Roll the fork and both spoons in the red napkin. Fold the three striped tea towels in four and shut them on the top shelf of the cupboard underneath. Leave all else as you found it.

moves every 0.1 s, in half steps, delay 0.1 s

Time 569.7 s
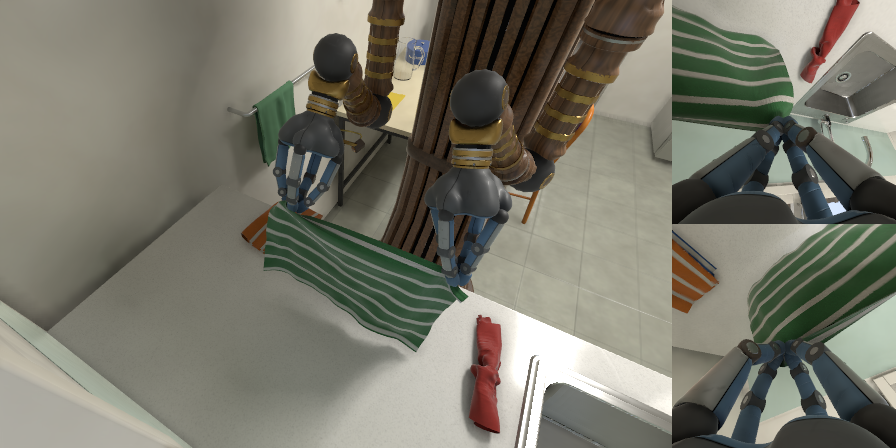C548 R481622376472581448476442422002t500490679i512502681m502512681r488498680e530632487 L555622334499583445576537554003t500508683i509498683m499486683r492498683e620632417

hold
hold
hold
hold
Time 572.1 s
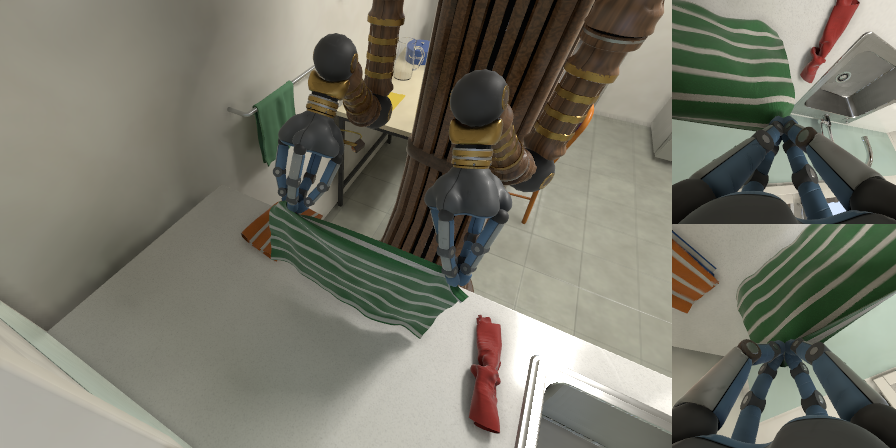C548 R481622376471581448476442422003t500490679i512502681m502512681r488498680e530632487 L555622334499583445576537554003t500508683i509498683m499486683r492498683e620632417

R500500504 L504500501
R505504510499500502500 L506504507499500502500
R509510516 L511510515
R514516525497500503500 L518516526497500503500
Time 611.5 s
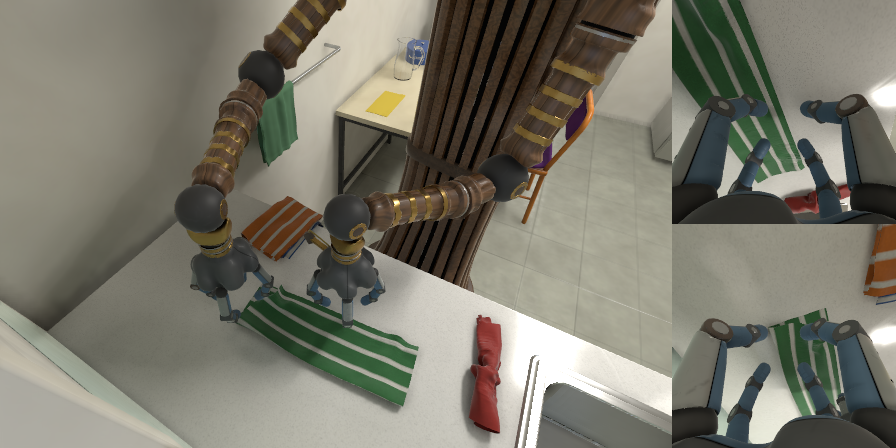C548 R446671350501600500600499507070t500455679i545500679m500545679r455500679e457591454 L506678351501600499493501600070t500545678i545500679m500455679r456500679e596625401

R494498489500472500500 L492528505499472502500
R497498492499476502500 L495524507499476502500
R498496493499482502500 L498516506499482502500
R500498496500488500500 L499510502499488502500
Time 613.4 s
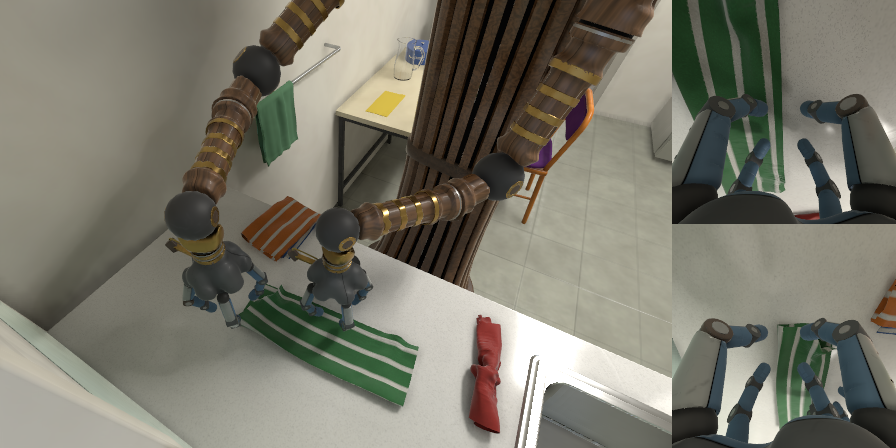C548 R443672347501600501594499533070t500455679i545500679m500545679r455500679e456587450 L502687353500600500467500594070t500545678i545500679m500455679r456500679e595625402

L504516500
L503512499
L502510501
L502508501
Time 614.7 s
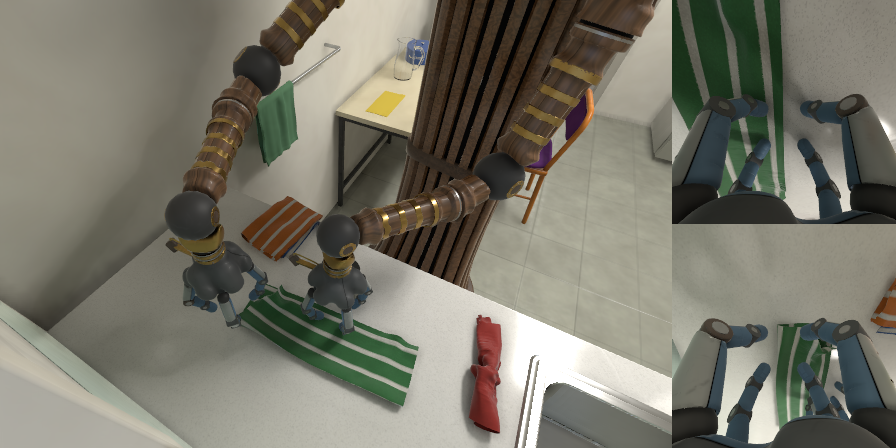C548 R444672347501600501594499534070t500455679i545500679m500545679r455500679e456587450 L502692353500600499467501594070t500545678i544500679m500456678r456500679e595625402

L503504499t500496500i495500500m500505500
L501504496t500495500i495500500m500505500r505500500
Lt500495500i495500500m501504500r505500500
L503504499t500495500i496499500m501504500r505500500
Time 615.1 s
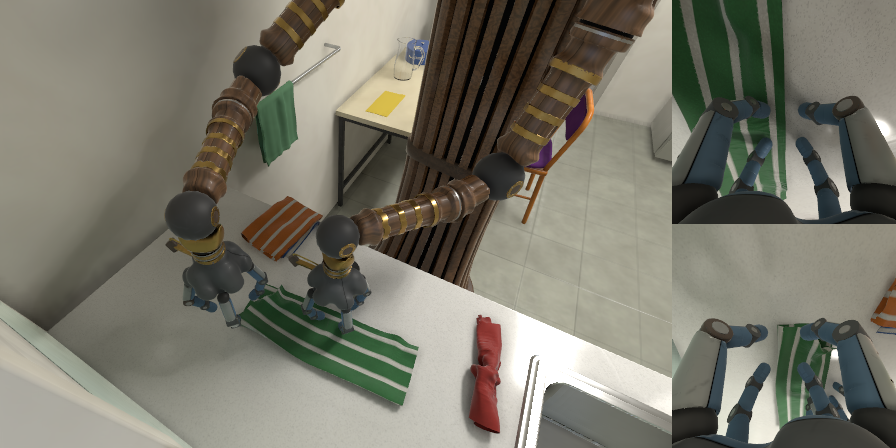C548 R444672347501600501594499533070t500455679i545500679m500545679r455500679e456587450 L502692352500600499467501594061t500541679i540501678m499460678r460500679e595625402

L503504499t500495500i496499500m501504500r505500500
L503502497t500495500i496499501m501504501r505500500
L503502497t500495500i497499501m501503501r505500500
L501502496t500495500i496499501m501504501r505500500
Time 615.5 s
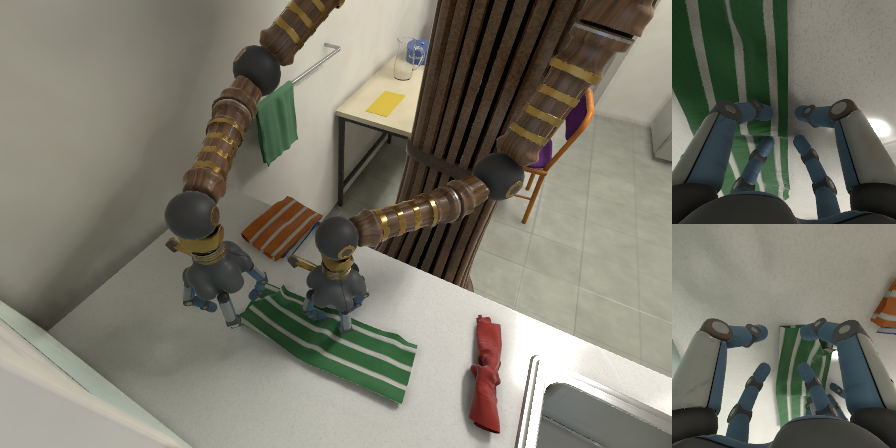C548 R444672347501600501594499533070t500455679i545500679m500545679r455500679e456587450 L502692351500600499467501594050t500534679i534501678m499465678r466500679e594625402

Lt500495500i495499500m501504500r505500500
L501502496t500495500i495499500m501505500r505500500
Lt500495500i495500500m501505500r505500500
L501502496t500495500i496500500m501504500r505500500
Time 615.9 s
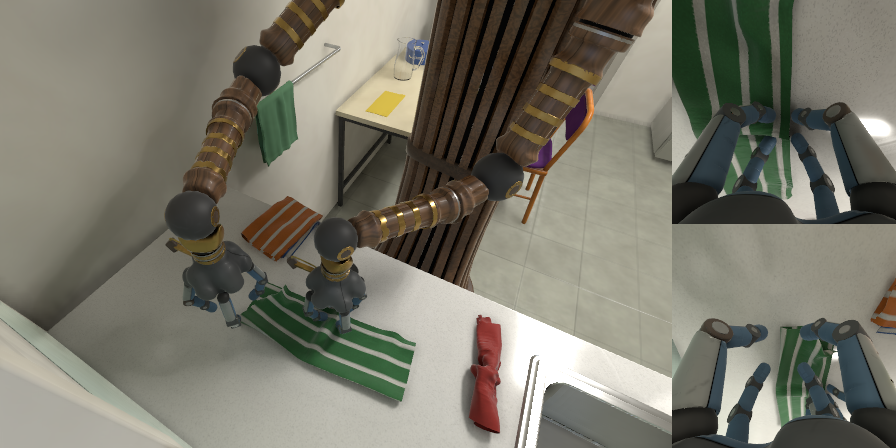C548 R444672347501600501594499533070t500455679i545500679m500545679r455500679e456587450 L501692350500600499467501594039t500528679i529500678m499470678r472500679e594624401

Lt500495500i496500501m501504501r506500500
L501502496t500495500i496499501m501504501r506500500
L501502496t500495500i496499501m501504501r506500500
L501504496t500495500i495499500m501505500r506500499
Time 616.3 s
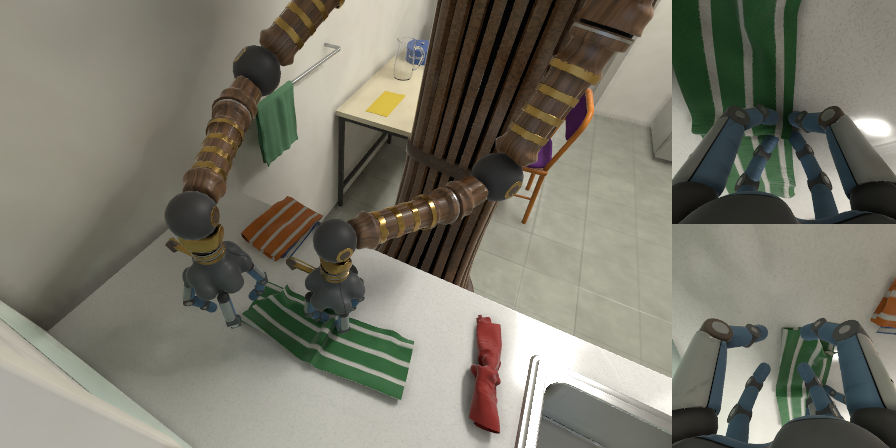C548 R444672347501600501594499533070t500455679i545500679m500545679r455500679e456587450 L501691350500600499467500594028t500522679i524501679m499475679r477500679e593624401

R504498500 L501504496t500495500i494499500m500506500r507500499
L503504497t500495500i494499500m500506500r507499499
L503504497t500495500i494499500m500506500r507499499
L501504496t500494499i493499499m500506499r508499498
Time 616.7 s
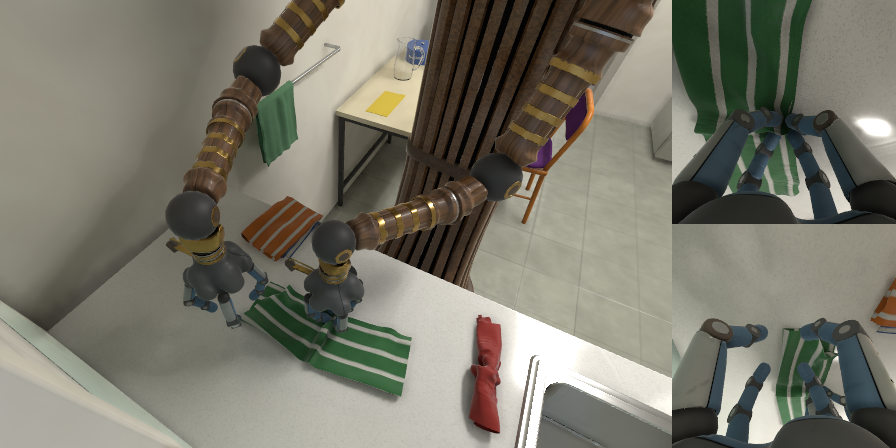C548 R444672347501600500594499534070t500455679i545500679m500545679r455500679e456587449 L501691349500600499467500594017t500516679i519501680m500480680r481501680e592624400

L501504496t500494499i498499499m500507499r509499498
R502498501 L503504497t500494500m500502499
L503504497t500497499i497498498m500503498r504499498
L502506494t500494497i490498496m500509496r509500495
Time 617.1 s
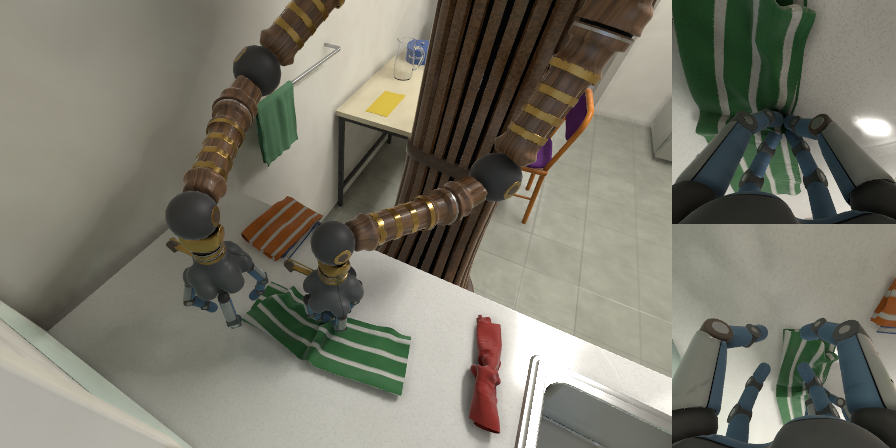C548 R444672347501600501594499534070t500455679i545500679m500545679r455500679e456587449 L500691348500600500467500594011t500513680i518502680m500482681r484500681e592623400

Lt500494496i488498496m500512495r511500494
hold
Lr511500495
hold
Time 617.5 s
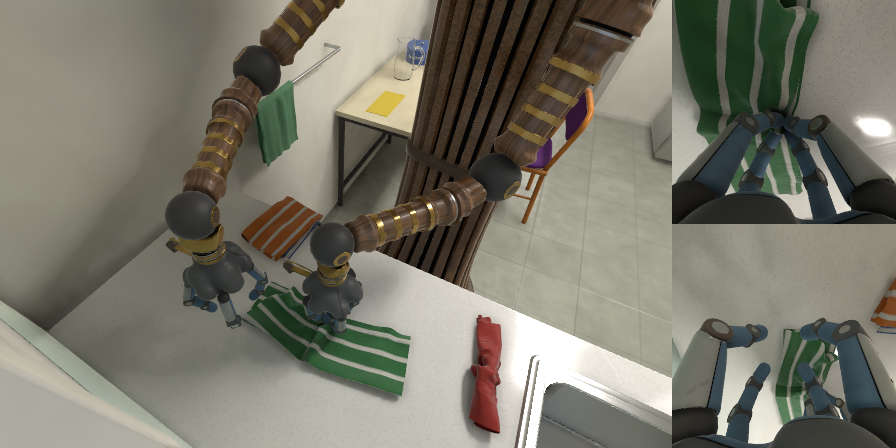C548 R444672347501600500594499533070t500455679i545500679m500545679r455500679e456587449 L500691347500600500467500594010t500512680i515502680m500482680r485500680e591623399

Li491498495
L504506500
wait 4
R511498494 L504504501497500501500t500490495i487498493m500516492r516500492
R518498486 L506502502494500504500t500485491i479498487m500524486r523500486
R528498478e510490474 L507502503492500505500t500483490i477498485m500527484r526500483
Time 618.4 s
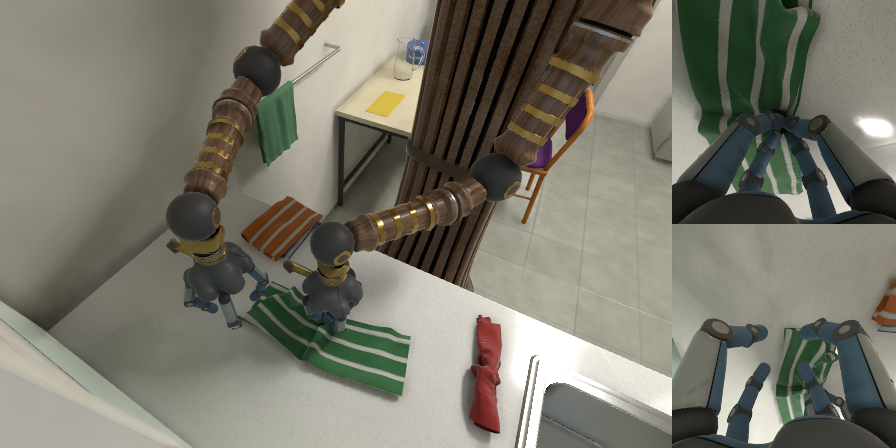C548 R445672346501600500594499533070t500455679i545500679m500545679r455500679e456587449 L500691347499600498467501594009t500511679i512502679m501482680r486500680e591623399

R535498475e511490470 L507500505487500506500i478498486
R538498474e517492468 L505496504485500507500
R540500474e519494467 L507496505485500507500
R540500474e521494467 L505494504486500508500
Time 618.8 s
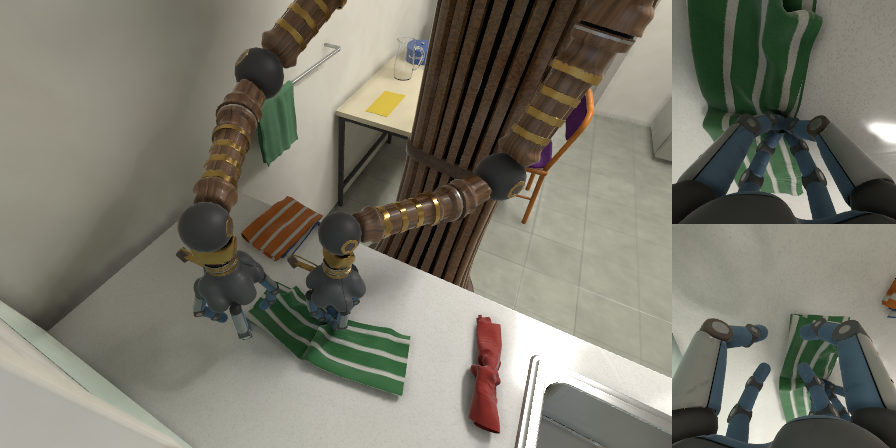C548 R451672341501600501594499533070t500455679i545500679m500545679r455500679e459586444 L500691347495599490467508594006t500509678i512502678m502484680r487500680e596626403

R540500473e522494465 L504494506486500508500
R539500472e522492465 L502494505485500507500
R538502474 L504496506485500507500
R540502474 L503496503486500508500
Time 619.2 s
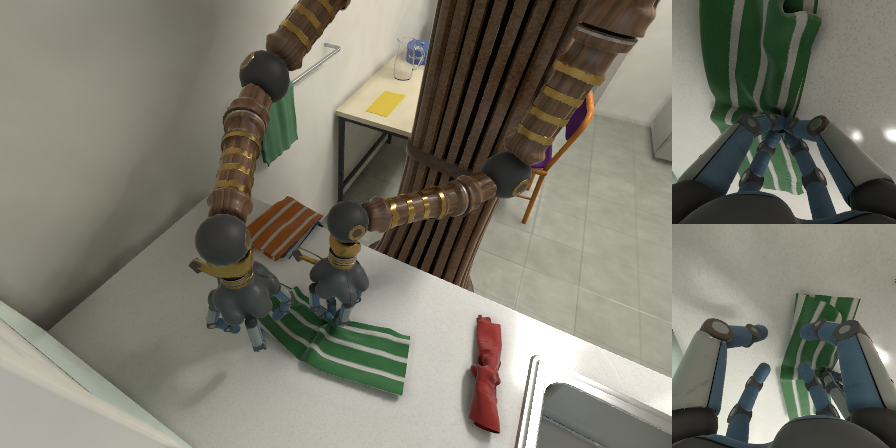C548 R460672334501600501594499534070t500455679i545500679m500545679r455500679e463585438 L500690348490597478466517592005t500509678i512502678m502484679r488500680e602628407

R539504476 L505498504486500508500
R541506477 L504496506485500507500
R540510479 L504498506485500507500
R540512479 L503496503485500507500
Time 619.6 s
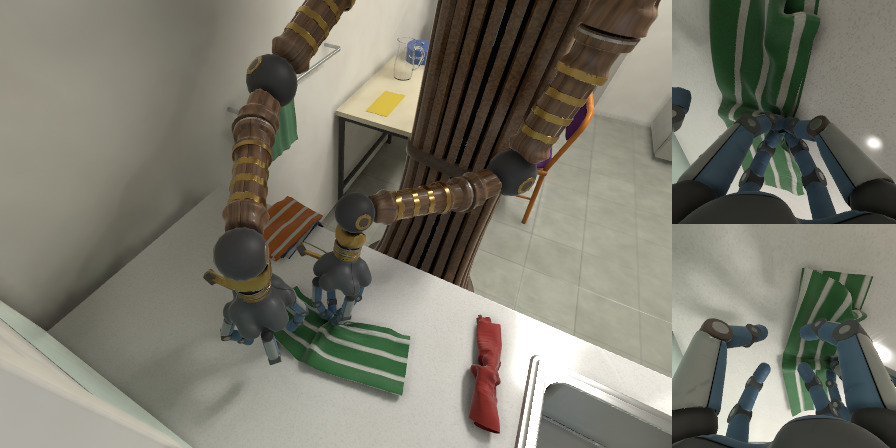C548 R467674329501600501594499533070t500455679i545500679m500545679r455500679e467584432 L501689348485594469465524591005t500509679i512502678m502484679r488500680e607630411

R538512478 L505498504486500508500
R538510478 L504498506486500508500
R538510478 L504498506485500507500
R540510479 L502496505485500507500
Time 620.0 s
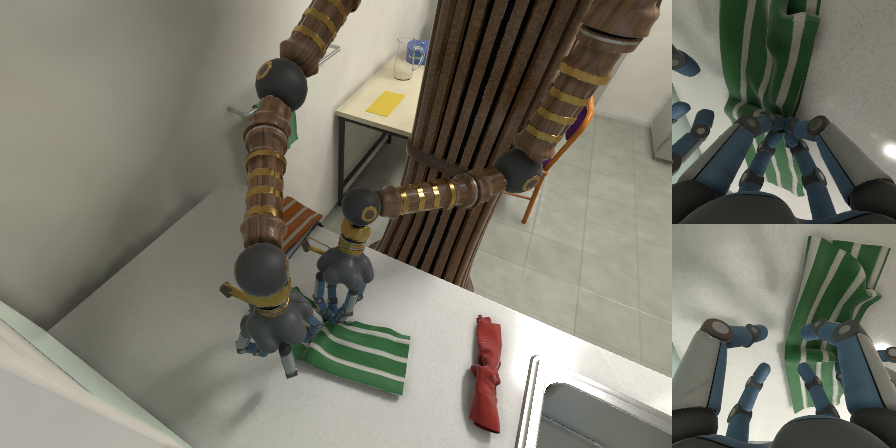C548 R475677324501600501594499533070t500455679i545500679m500545679r455500679e473584426 L501689349481589460463531588005t500509679i512502678m502484679r488500680e612631415

R539510481 L502498505486500508500
R534510483 L504498506487500506500
R529506485 L503498503489500506500
R521504489 L503498503492500503500
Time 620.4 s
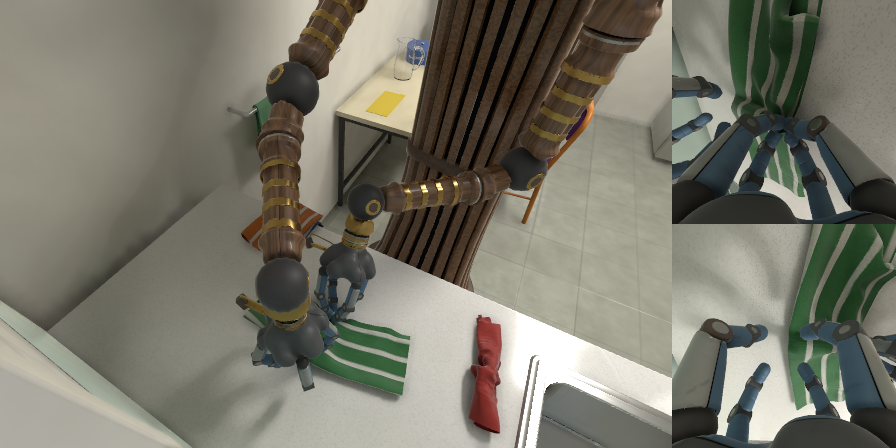C548 R483679320501600501594499534070t500455679i545500679m500545679r455500679e480583421 L501688349477584451462539584005t500509679i512502678m501485679r488500680e617632418

R513502494 L501498503495500502500
R507500498
L501498503497500501500
L501498503
